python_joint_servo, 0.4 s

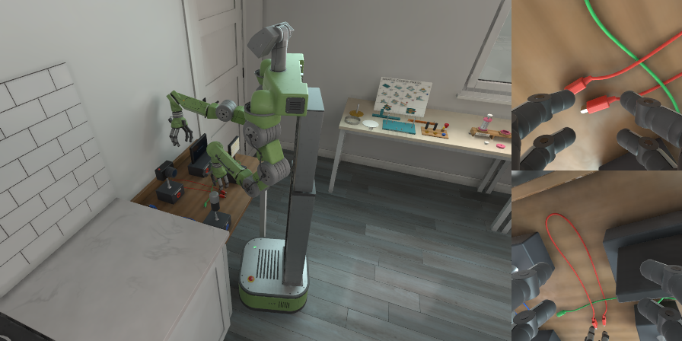R joints 11 21 67 15 137 142 -122, 584 -240 225, -9 23 -97, -51 -84 -15, 73, tips 18 -45 147, 18 45 146, -18 45 146, -18 -45 147. L joints -41 -25 50 81 137 130 -53, 330 -45 73, -1 -8 -100, 66 -75 5, 37, tips 19 27 147, 18 -26 147, -18 -26 147, -18 26 147. Torso joints 779. Base. Camera 12 1192 1111, 8 -80 -60, -100 -9 0
right.servo_j([0.186, 0.365, 1.173, 0.256, 2.391, 2.486, -2.136])
right.gripper.move(0.073)
right.move_thumb(0.018, -0.045, 0.147)
right.move_index(0.018, 0.045, 0.146)
right.move_middle(-0.018, 0.045, 0.146)
right.move_ring(-0.018, -0.045, 0.147)
left.servo_j([-0.724, -0.439, 0.880, 1.406, 2.388, 2.270, -0.932])
left.gripper.move(0.037)
left.move_thumb(0.019, 0.027, 0.147)
left.move_index(0.018, -0.026, 0.147)
left.move_middle(-0.018, -0.026, 0.147)
left.move_ring(-0.018, 0.026, 0.147)
torso.move(0.779)
base.move(0.000, 0.000, 0.000)

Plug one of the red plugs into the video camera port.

right.move_thumb(0.018, -0.044, 0.147)
right.move_index(0.018, 0.045, 0.147)
right.move_middle(-0.018, 0.045, 0.147)
left.servo_j([-0.687, -0.486, 0.947, 1.370, 2.420, 2.233, -1.434])
left.move_index(0.018, -0.026, 0.146)
